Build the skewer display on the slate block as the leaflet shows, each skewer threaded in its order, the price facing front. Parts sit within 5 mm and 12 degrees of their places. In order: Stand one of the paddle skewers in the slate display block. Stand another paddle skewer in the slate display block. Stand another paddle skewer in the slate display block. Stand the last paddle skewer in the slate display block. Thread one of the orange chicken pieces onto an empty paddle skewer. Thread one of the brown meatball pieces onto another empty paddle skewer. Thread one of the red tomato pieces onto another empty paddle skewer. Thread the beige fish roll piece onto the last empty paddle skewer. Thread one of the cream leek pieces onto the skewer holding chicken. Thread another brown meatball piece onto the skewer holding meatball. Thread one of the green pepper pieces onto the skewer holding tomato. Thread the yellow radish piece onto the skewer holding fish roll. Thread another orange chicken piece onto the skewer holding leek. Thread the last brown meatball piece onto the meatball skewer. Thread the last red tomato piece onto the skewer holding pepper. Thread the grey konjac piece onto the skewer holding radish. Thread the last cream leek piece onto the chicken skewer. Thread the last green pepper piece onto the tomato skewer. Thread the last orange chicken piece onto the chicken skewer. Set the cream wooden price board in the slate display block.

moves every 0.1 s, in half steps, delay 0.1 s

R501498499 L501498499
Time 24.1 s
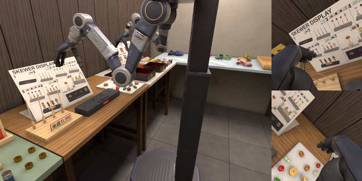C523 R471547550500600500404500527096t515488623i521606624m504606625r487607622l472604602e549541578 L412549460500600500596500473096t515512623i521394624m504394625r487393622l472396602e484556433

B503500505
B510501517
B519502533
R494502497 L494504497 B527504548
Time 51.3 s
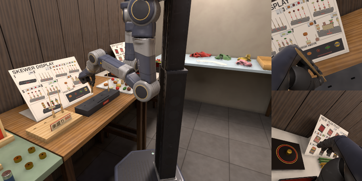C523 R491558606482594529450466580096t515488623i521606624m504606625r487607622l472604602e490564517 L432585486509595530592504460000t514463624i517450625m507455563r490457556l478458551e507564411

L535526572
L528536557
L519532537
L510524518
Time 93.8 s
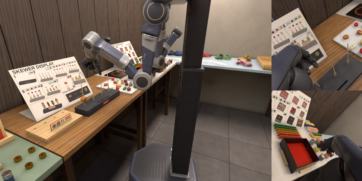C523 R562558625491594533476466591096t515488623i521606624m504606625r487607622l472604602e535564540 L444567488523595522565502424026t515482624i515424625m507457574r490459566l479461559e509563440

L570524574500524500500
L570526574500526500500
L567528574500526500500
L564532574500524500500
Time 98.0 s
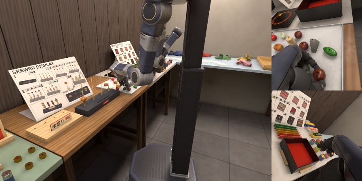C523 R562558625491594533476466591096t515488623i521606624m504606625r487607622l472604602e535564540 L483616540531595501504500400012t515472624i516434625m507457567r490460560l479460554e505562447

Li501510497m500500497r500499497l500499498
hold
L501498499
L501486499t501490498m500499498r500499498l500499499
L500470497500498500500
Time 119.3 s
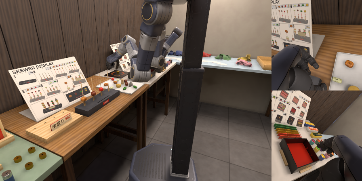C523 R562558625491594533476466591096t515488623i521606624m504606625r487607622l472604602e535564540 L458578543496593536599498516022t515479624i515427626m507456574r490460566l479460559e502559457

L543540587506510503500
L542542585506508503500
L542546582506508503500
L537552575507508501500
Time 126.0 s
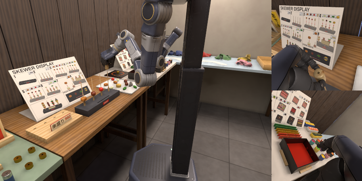C523 R562558625491594533476466591096t515488623i521606624m504606625r487607622l472604602e535564540 L449564518485591539595503530010t516471624i516437626m507455562r490457556l478458551e509563446

L501510499
L500510497
L501512496
L501514496
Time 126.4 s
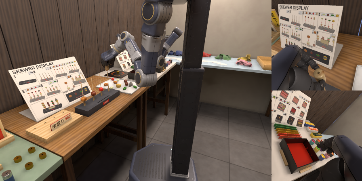C523 R562558625491594533476466591096t515488623i521606624m504606625r487607622l472604602e535564540 L449567518485591539595503530010t516471624i516437626m507455562r490457556l478458551e510563445

L501516499
L501516499
L501516499
L503520497
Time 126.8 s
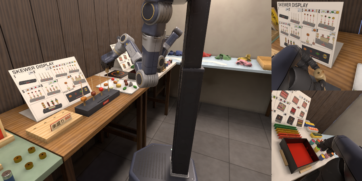C523 R562558625491594533476466591096t515488623i521606624m504606625r487607622l472604602e535564540 L449570518485591539595503530010t516471624i516437626m507455562r490457556l478458551e511563444

L503530497
L500536497
L500544497
L503552497
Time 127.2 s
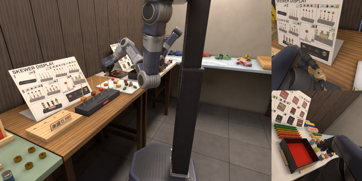C523 R562558625491594533476466591096t515488623i521606624m504606625r487607622l472604602e535564540 L449576518485591539595503530010t516471624i516437626m507455562r490457556l478458551e513564441

L503556497
L501554499
L501546499
L503538497
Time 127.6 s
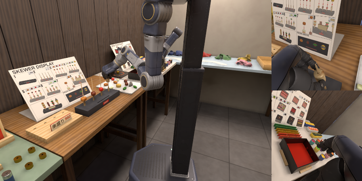C523 R562558625491594533476466591096t515488623i521606624m504606625r487607622l472604602e535564540 L449589518485591539595503530010t516471624i516437626m507455562r490457556l478458551e517564437

L500528497
L500520497t501493499i501508498
L501510499t500498500i500502500
L501504499t500501500i500499500
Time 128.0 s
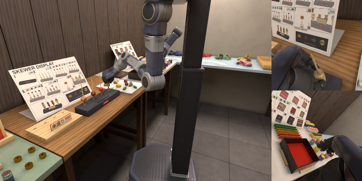C523 R562558625491594533476466591096t515488623i521606624m504606625r487607622l472604602e535564540 L449595518485591539595503530010t516471624i516437626m507455562r490457556l478458551e518564436

Lt500502500i500498500
Lt500503500i500497500
Lt500504500i500495500m500500501
Lt500505500i500493500m500501505r500501502l501502503
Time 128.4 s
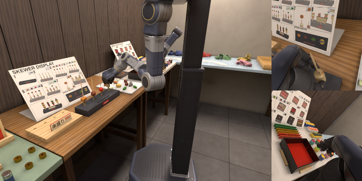C523 R562558625491594533476466591096t515488623i521606624m504606625r487607622l472604602e535564540 L449596518485591539595503530015t515474624i516434626m507455562r490457556l478458551e518564436

Lt500503500m500502507r500502506l501502506
Lm500502508r500502504
L503496497m499500506r500502506l500500502
L503486497m499499504r500501505l500500502
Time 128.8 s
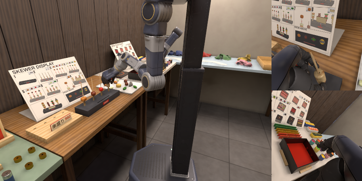C523 R562558625491594533476466591096t515488623i521606624m504606625r487607622l472604602e535564540 L449595518485591539595503530020t515478624i516428626m507457571r490459561l479461556e518564436

L503470494i499500499
L503448494
L503428494m500500501l500500502
L501412496r500500501
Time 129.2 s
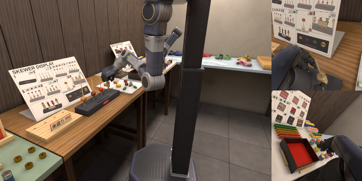C523 R562558625491594533476466591096t515488623i521606624m504606625r487607622l472604602e535564540 L449587517485591539595503530021t515478624i515428625m506456573r490460565l479461558e516564438

L501406499t500498500i500503500
L501422501497506500500t500496500r499500500
L501444507497512500500t500498500
L501470521494522500500t500497500i500503500
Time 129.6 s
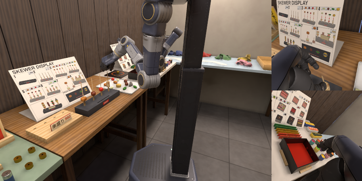C523 R562558625491594533476466591096t515488623i521606624m504606625r487607622l472604602e535564540 L450569518486591539596503527017t515475624i515430625m506457574r490460566l478461560e511563443

L501494538492530500500t500493499i501507499m500500498r500500498l500500498
L501514550492534500500t500501500i500500501m500500501r501500500l501500500
L502528557492536500500i500498500m500500501
L504544558492536500500r500500501
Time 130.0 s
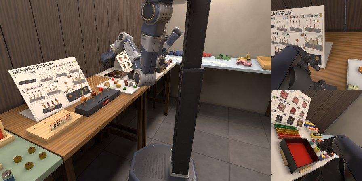C523 R562558625491594533476466591096t515488623i521606624m504606625r487607622l472604602e535564540 L450569527495593535600504504013t515473624i516432625m506457574r490460565l479461559e506562448

L504554558492536500500
L504564555492536500500
L504572552493536501500
L505580542493536501500
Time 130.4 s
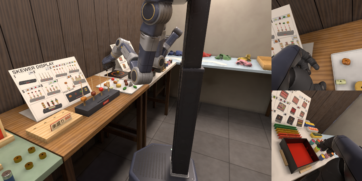C523 R562558625491594533476466591096t515488623i521606624m504606625r487607622l472604602e535564540 L451580538503596529598503480017t515476624i516431625m506457574r490460566l479461559e504561450

L504582535493534499500
L503580525494530500500
L503574514496526501500
L503556506497516500500
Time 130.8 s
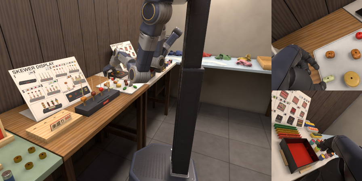C523 R562558625491594533476466591096t515488623i521606624m504606625r487607622l472604602e535564540 L452600547510597521588500453017t515476624i516431625m506457574r490460566l479461559e501560452

L503534500
L501516499
hold
hold
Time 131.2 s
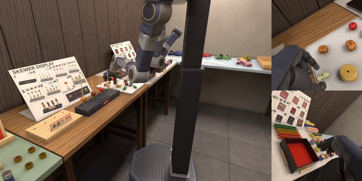C523 R562558625491594533476466591096t515488623i521606624m504606625r487607622l472604602e535564540 L452607547512597519586500449017t515476624i516431625m506457574r490460566l479461559e501560452

hold
L497508500
L491520503
L490532504
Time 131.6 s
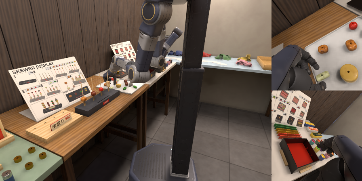C523 R562558625491594533476466591096t515488623i521606624m504606625r487607622l472604602e535564540 L451609548511597519586500449017t515476624i516431625m506457574r490460566l479461559e500560453

L490536504t500496500i500502500
L494530503t500495500i500503500
L500522500
L503514497t499496500i499503500
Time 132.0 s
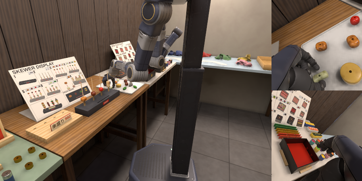C523 R562558625491594533476466591096t515488623i521606624m504606625r487607622l472604602e535564540 L449616549512597519586500449012t515471624i516433625m506457574r490460566l479461559e499559454

Lt499496500i499503500
Lt500496500i500503500
Lt500496500i500504500
Lt500496500i500504500
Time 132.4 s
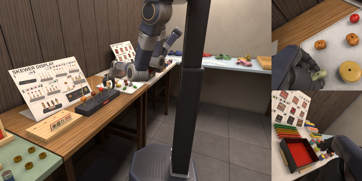C523 R562558625491594533476466591096t515488623i521606624m504606625r487607622l472604602e535564540 L449617549511597519586500449006t515467624i515436625m506457574r490460566l479461559e499559454

Lt500496500i500504500
Lt500498499i500502499
Lt501493498i501506498m500500498r500500499l500500499
Lt501489496i502510497m500500497r500500497l500500497
Lm500500497
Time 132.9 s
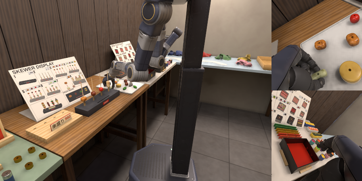C523 R562558625491594533476466591096t515488623i521606624m504606625r487607622l472604602e535564540 L449617549512597519586500450004t515466624i516438625m506456573r490460565l479461558e499559454

Lt500489496i501510497m500500497r500500497l501500497
Lt500493498i500507498m500500497r500500497
L501496499t500496499i500504499m500500497l500500498
L501486499m500500497r500499497l500500498
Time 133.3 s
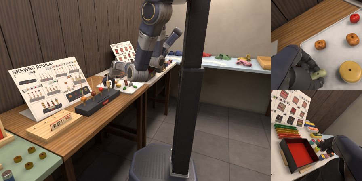C523 R562558625491594533476466591096t515488623i521606624m504606625r487607622l472604602e535564540 L449617549511597519586500450004t515466624i515438625m506456569r490460561l479461555e499559454

L500470497m500500497r500499498l500499499
L499452496r500499499l500499499
L496434490
L486420477
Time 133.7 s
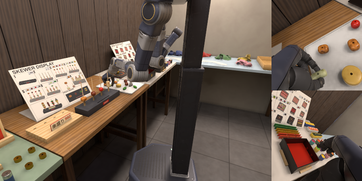C523 R562558625491594533476466591096t515488623i521606624m504606625r487607622l472604602e535564540 L448607548511597519586500450004t515466624i515438625m506456566r490459559l478460554e499560453

L475412463i501505499m500500501
L465416447500498500500t501494498i501506498m500499500r500499499
L460424433t501493498i501508498m500499499l500500499
L460434422t501491498m500499498r499499498l500499498
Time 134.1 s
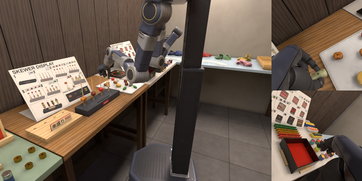C523 R562558625491594533476466591096t515488623i521606624m504606625r487607622l472604602e535564540 L441589538511597520587500451004t515466624i516438625m506455566r490458559l478459553e499560450

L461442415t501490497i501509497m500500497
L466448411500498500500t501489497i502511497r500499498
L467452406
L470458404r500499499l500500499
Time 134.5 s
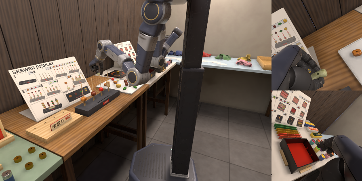C523 R562558625491594533476466591096t515488623i521606624m504606625r487607622l472604602e535564540 L433577519510597520587501451004t515465624i516438625m506455563r490457557l478459552e500561445

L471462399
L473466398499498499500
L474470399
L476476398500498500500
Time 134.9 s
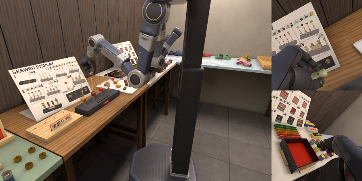C523 R562558625491594533476466591096t515488623i521606624m504606625r487607622l472604602e535564540 L426570497511597520588500452000t515462623i516442625m506455563r490457556l478459551e501562442

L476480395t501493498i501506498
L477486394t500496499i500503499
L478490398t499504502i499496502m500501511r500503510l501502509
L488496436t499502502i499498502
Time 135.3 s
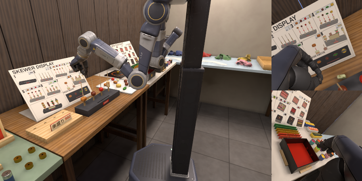C523 R562558625491594533476466591096t515488623i521606624m504606625r487607622l472604602e535564540 L421567474510597520588501453000t515458623i517445624m506456566r490458558l478460553e500562439

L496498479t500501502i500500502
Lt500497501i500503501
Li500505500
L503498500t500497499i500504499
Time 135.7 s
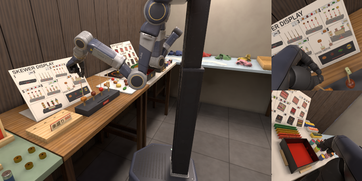C523 R562558625491594533476466591096t515488623i521606624m504606625r487607622l472604602e535564540 L420567472510597520588500453000t515459625i516445626m506457574r490460566l479461560e499561439

L501500499500502500500t501496498i501505498
L500506503500508500500t500503499i500498499
L500514508499518501500t500512500i499489500
L501520516497528503500t500517500i499484500
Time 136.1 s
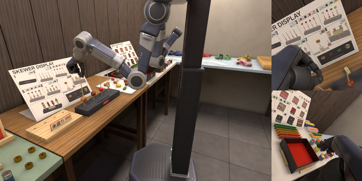C523 R562558625491594533476466591096t515488623i521606624m504606625r487607622l472604602e535564540 L420568472512598519585500447000t515462624i516443625m506456574r490460566l479461560e498561438

L503524520497534503500i499487500
L503528520497536503500
L503528520497536503500
L501526521497536503500
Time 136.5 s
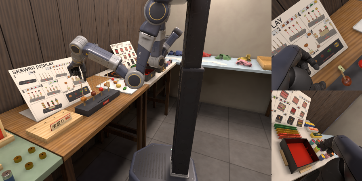C523 R562558625491594533476466591096t515488623i521606624m504606625r487607622l472604602e535564540 L420574477514598513568500426017t515475624i515431625m506456574r490460566l479461560e495560438

L501528521497536503500
L501528521497536503500
L503528520497536503500
L501526518497538503500
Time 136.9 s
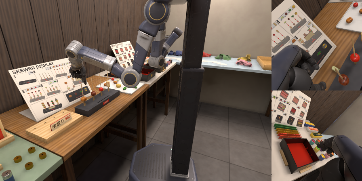C523 R562558625491594533476466591096t515488623i521606624m504606625r487607622l472604602e535564540 L420580481515599507548499412017t515476624i515431625m506456574r490460566l479461560e492559438

L503526520497538503500
L501526521497536503500
L501528521496536501500
L503528520496536501500
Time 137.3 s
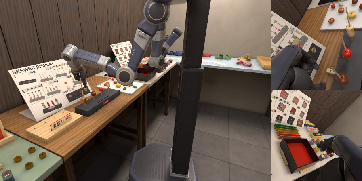C523 R562558625491594533476466591096t515488623i521606624m504606625r487607622l472604602e535564540 L420586485514599500521497402017t515476624i515431625m506456574r490460566l479461560e486557439

L503526520497536503500
L501526521497536503500
L501526521497536503500
L503526520497536503500
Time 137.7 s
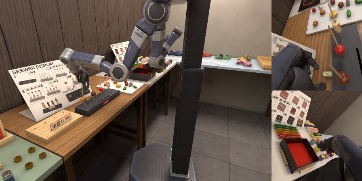C523 R562558625491594533476466591096t515488623i521606624m504606625r487607622l472604602e535564540 L420593491512599493490494401017t515476624i515431625m506456574r490460566l479461560e478552442

L503528520497536503500
L503528520497536503500
L501528518497536503500
L503530517497532503500
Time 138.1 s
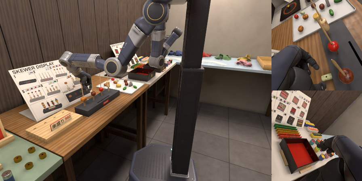C523 R562558625491594533476466591096t515488623i521606624m504606625r487607622l472604602e535564541 L420600495507599488463491408017t515476624i515431625m506456574r490460566l479461560e472547446

L503534514499526504500
L501532507500514503500
L501526501
L501512499
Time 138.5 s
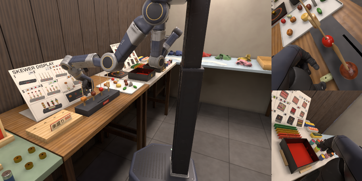C523 R562558625491594533476466591096t515488623i521606624m504606625r487607622l472604602e535564541 L420607497504599486452490413017t515476624i515431625m506456574r490460566l479461560e469544449

L503502497
hold
hold
L501510499
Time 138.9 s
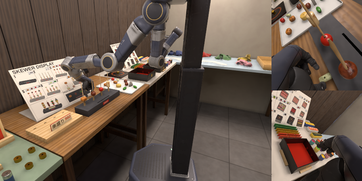C523 R562558625491594533476466591096t515488623i521606624m504606625r487607622l472604602e535564541 L420607497504599486452490413017t515476624i515431625m506456574r490460566l479461560e469544449

L501524499
L501532499500502500500
L503534497t500496500i500504500
L503530497t500495500
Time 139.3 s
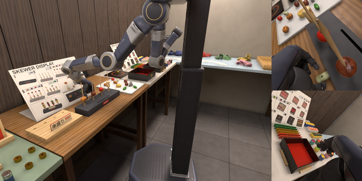C523 R562558625491594533476466591096t515488623i521606624m504606625r487607622l472604602e535564541 L420614497504599486451490413016t515475624i515431625m506456574r490460566l479461560e468543450

L501524499i500505500
L501512499t500496500i500505500
Lt500497500i500505500
Lt500497500i500505500
